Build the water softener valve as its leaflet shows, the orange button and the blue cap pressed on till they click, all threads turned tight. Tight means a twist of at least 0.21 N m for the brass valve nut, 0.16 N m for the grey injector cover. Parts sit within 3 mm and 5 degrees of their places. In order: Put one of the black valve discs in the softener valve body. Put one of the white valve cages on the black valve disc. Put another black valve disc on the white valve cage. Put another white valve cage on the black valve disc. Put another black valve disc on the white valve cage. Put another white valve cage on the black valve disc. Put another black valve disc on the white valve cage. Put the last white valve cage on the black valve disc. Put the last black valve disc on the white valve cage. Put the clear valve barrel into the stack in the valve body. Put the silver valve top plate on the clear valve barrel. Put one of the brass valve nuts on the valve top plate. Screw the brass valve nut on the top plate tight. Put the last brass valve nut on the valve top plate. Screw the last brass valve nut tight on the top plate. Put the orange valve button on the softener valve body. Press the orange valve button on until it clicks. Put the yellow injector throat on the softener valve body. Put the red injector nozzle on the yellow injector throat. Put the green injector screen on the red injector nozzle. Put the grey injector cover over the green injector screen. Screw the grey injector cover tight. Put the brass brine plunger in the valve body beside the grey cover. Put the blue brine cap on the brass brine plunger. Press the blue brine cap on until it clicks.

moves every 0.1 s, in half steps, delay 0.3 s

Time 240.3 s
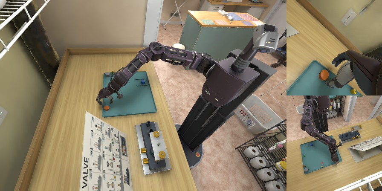C549 R458663372500600500401500489043t513511604i520568605m506567605r491534555l482533550e526604425

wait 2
R502520500500492500500
R502540500500484500500
R502548500500484500500e496522499
R502542500500490502500
R504526499
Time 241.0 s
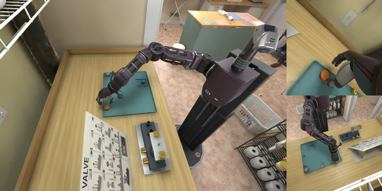C549 R458666372500600500401500485043t513511604i520568605m506567605r491534555l482533550e526607425

hold
hold
Rt500506500i500495500m500495500
hold
Ri500495500m500495500
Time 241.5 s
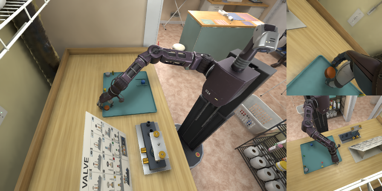C549 R458673372500600500402500479043t513511604i520568605m506567605r491534555l482533550e526609425

Rt500504500i500495500m500495500
Rt500500501i500499500m500499500
Rt500503500i500498500m500498500r500500499l500500499
Rt500502500i500498500m500498500r500500501l501500500
Rt500504499i500497499r500500499
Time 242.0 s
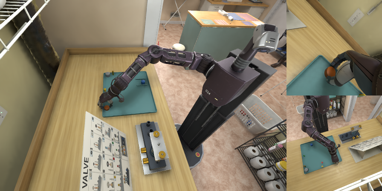C549 R458673372500600500402500479031t513517605i520561605m506561605r491534555l482533550e526609425

Rt499500500i500499500m499500500r500500501
Rt500501500m499500500
hold
Rm500499500
hold
R504498499
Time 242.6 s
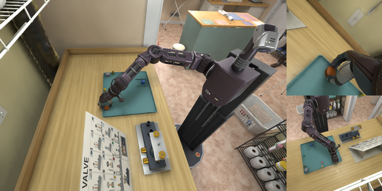C549 R458673372500600500402500479027t512520604i520559605m505560605r492534556l483533550e526609425

R512498500
R521498502
R527498505
R525498505
R517498503
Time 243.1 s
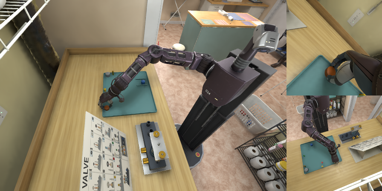C549 R459673372500600500402500479027t513520604i520559605m505559605r492534556l483533550e526608426

Rt500494500i500506500m500506500
Rt500491500i500508500m500509500
hold
hold
hold
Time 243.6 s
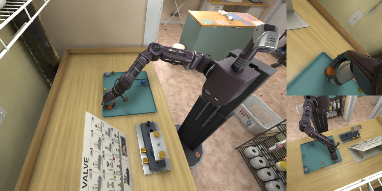C549 R463673373500600500402500479031t513518604i520562606m505562605r492534556l483533550e526607429

hold
R504496499
R504480499
R504464499
R502470500
R502486500
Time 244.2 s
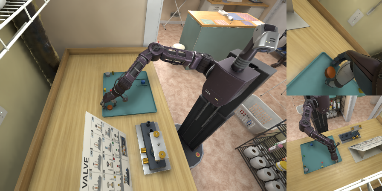C549 R463672373500600500402500479043t512511604i520567605m505568605r492534556l483533550e526607429

hold
hold
hold
hold
R502514500
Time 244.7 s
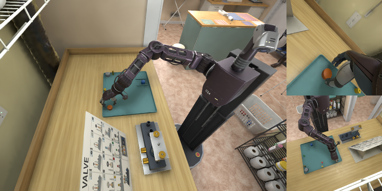C549 R463668373500600500402500479044t513511604i520567605m505568605r492534556l483533550e526605429

R502530502t500502500
R502536502t500507500i500497500m500497500r500500499
R502526500500500500500t500502500i500498500r500500499
R504514499t500507499i500496499m500497499
Rt500498500i500499500m500499500r500500501e499498496
hold
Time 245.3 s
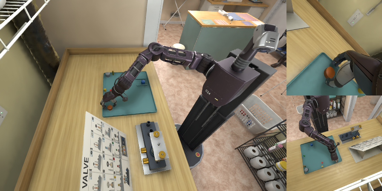C549 R462674373500600500402500479039t513515604i520566605m505567605r492534555l483533550e526609429

Rt500503500i500495500m500495500
Rt500504500i500495500m500490500
Ri500495500m500495500
Rt500504500i500496500m500495500
Rt500499500i500495500m500501500
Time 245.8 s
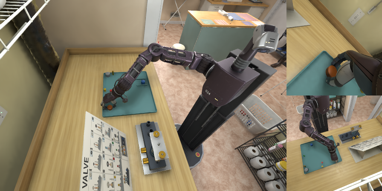C549 R463675373500600500402500479033t513516604i520562605m505563605r492534556l483533550e526608428

Rt500503499i500499499m500497499r500500499
Rt501511498i499496499m500494498r500500498l500500498
Rt502519495i499494498m500491497r500500497
R502498500
Rt501517496i499492498m500491497r500500498l500500498
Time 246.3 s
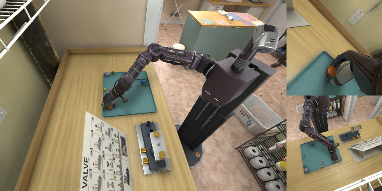C549 R463675373500600500402500479027t513518604i520558605m505558605r492534556l483533550e526608428

Ri499491498m500490497r500500498
Rr500500498l501500498
Ri499492498r500500498l501501498
R504494497
R509474492500498500500m500491497r500500498l500500498
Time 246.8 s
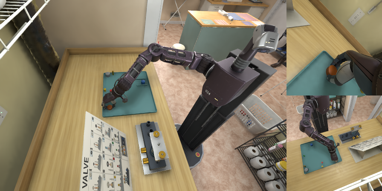C549 R462675373500600500402500479024t513520604i520557605m505557605r492534552l482533547e526608428

R517452484500496500500
R536438464500494500500r500500498l500500498
R554436443500490500500e506458489
R565438428500488500500
R570444423500490500500
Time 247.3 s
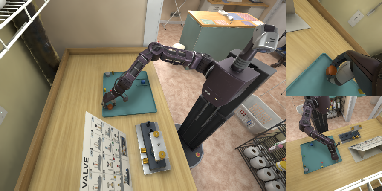C549 R464669371500600500403500477024t513520604i520557605m506557605r492533549l482533544e527604429

R572448421500490500500r500501499l500501500
R572448421500490500500e508466458
R574450422500490500500e511464453
R576448420500490500500e515462450
R576450422500490500500
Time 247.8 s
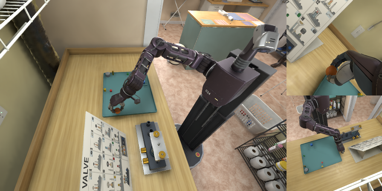C549 R481654352500600500405500468024t513520604i520557605m506557605r492534548l482534543e528595421

R575452424500492500500t500517495r499501499
R577452424500492500500
R579452423500492500500e525470440
R581458425500492500500e530470437
R583462425500492498500e532476437
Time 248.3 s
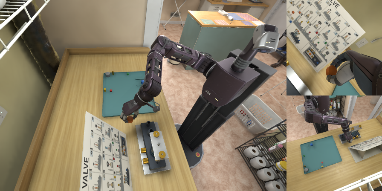C549 R500641332499600500408499460024t513520604i520557605m506557605r492535547l482535543e532586406

R585472426500492498500e534484434
R584482429500492500500e536488434
R570494441500494500500
R551500459498496500500
R527504480
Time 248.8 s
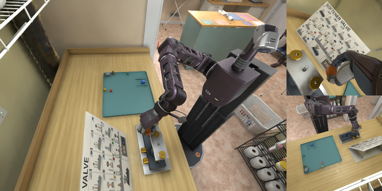C549 R520632312500600500411500454024t512520604i520557605m506557605r491535547l482535543e541581389

hold
R502500500
hold
hold
hold
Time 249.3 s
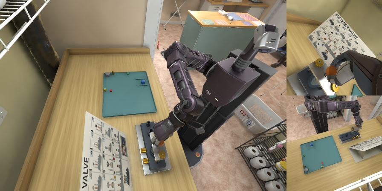C549 R529632305500600500412500452024t512520604i520557605m506557605r491535547l482535543e543581384

hold
hold
R503500504
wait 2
Rt502517495i499493498r500501500
hold
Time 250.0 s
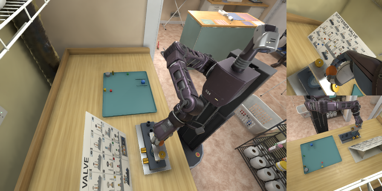C549 R529633305500600499412500452024t512520604i520557605m506557605r491535547l482535543e543581385

hold
R502500500
R504504501
R504506501
R504508499
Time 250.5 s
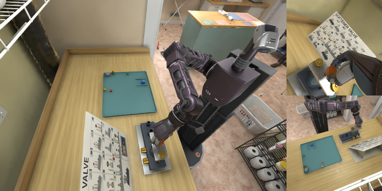C549 R529632305500600499412500452024t513520604i520557605m506557605r491536547l482535543e543581385

R504508499
R504508499
R502508502
R502508502
R502508500
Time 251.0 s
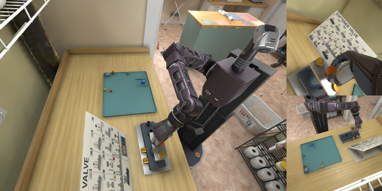C549 R529634305500600499412500452024t513520604i520557605m506557605r491536547l482535543e543582384

R504508499
R504506499
hold
hold
hold
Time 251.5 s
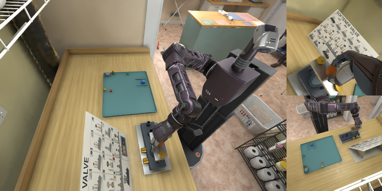C549 R529637305500600499412500452024t513520604i520557605m506557605r491536547l482535543e542583384

Rt500508498i500497499m499495498
Rt500499500i500499500m500499500
Rt500498500i500502500m500502500
Rt500496500i500504500m501504500
Rt500492500i500510500m500511500r500500501l500500501
Rt500492500i500509500r500499504l500499503
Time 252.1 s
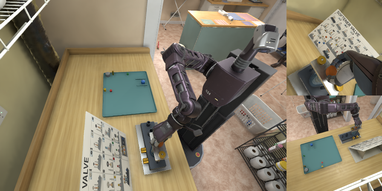C549 R529637305500600499412500452027t513518604i520558605m505558605r491536547l482535543e542583384

Rt500495500m500506500r500499503l500499502
Rr500498505l500498504
Rr500500503l500500503
Rr500501503
Rr500500502l501500501
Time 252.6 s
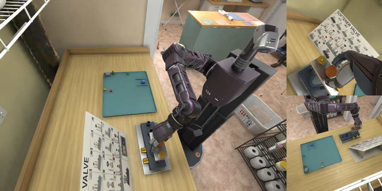C549 R529637305500600499412500452044t513511604i520568605m506568605r491535551l482534546e542583384

R502496502r500499502l501500501
R502486500r500499502
R500470498l500500501
R486468492
R466480484
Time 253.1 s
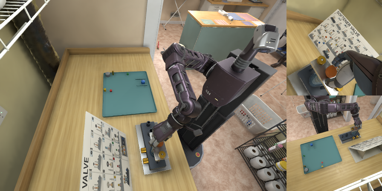C549 R529636305500600499412500452045t513511604i520568605m506568605r491534555l482533549e542582384

R464502481
R475518485e503512485
R488524492e500510490
R497524496500500502500
R500530498t500503501
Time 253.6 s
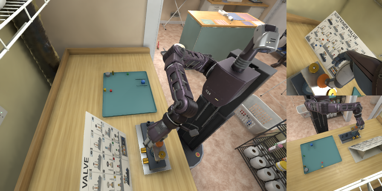C549 R522634302501600500412500452045t513510604i520568605m506568605r491534556l482533550e543584382

hold
R497528496
Rt500502501
Rt500503501
R497514496
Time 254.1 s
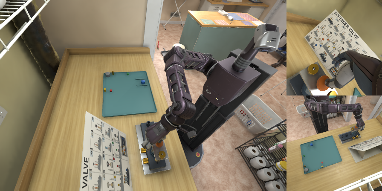C549 R522634302501600499412501452045t513510604i520568605m506568605r491534556l482533550e543585381

R496488499
R486470513501502504500t499505500i500495500m500495500
R473462538499506504500t500505500
R460472567498508502500t500505500m500495500e479476559
R448490588498510500500t500505500i500496501m500495500
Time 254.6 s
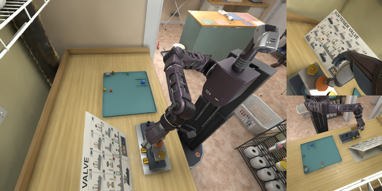C549 R520631302501600501412501452041t513513605i520567605m506567605r491534556l482533550e543584382

R439508595500510500500t500501499i500500501m500499499
R437520596500510500500t500507499i500497500m500496499r500500499
R439524594502510500500t500501500m500499500r500499500e473510581
R439528594502510500500t500507499i500495499m500496500r500500499e479512578
R441528593500510502500t501512497i499492498m499494498r500500498l501500498e480516577
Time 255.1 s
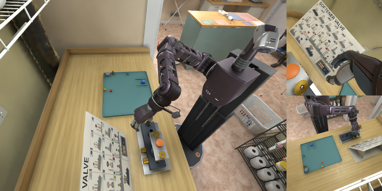C549 R506630324500600499409500460030t513519604i520562606m506561605r491534555l482533550e535582402

R442530591500510500500t500498500i500499500m499500500r500500501l501499501e482522575
R440532591500510500500i500502501m500502501r500500501e486528572
R438534592502508500500l500500501e491528569
R440536591502508502500e495528566
R440536591500508502500e496528562
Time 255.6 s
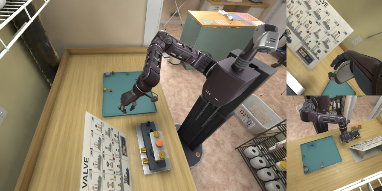C549 R490638348500600499405500468022t513523604i520557605m505558605r492533555l482533550e531587422

R440536591500508500500e499530559
R440536591500508500500e500532553
R440538591500508500500e501534549
R440538591500508502500e502530542
R440538589500506502500e503530534
